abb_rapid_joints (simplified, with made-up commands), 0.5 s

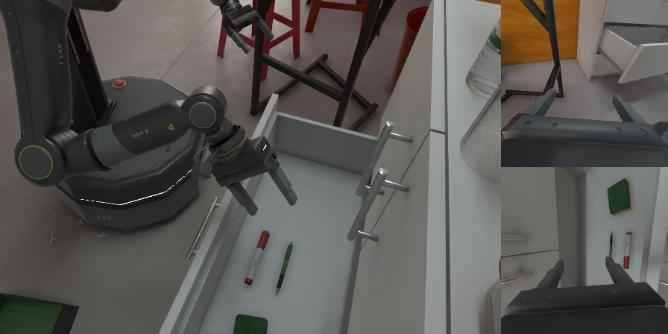R joints 1 34 117 10 -79 -67, 500 -429 234, 61 -29 -73, -75 6 -65, 80. L joints -22 21 110 70 -40 124, 402 250 141, 72 -51 -46, -56 -83 4, 110. Torso joints 387. Camera 489 -826 800, -5 64 -76, 99 13 5
T_ROB_R: MoveAbsJ [0.8,34.4,116.9,10.2,-79.2,-66.9], v10, fine, tool0;
T_ROB_R: g_MoveTo 79.9;
T_ROB_L: MoveAbsJ [-22.1,21.4,109.9,69.8,-40.3,124.3], v10, fine, tool0;
T_ROB_L: g_MoveTo 110.0;
Set_torso [387.1];

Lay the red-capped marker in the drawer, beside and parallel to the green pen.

T_ROB_R: MoveAbsJ [0.3,35.9,119.2,10.4,-79.0,-65.3], v40, fine, tool0;
T_ROB_L: MoveAbsJ [-22.1,21.4,109.9,69.7,-40.3,124.3], v10, fine, tool0;
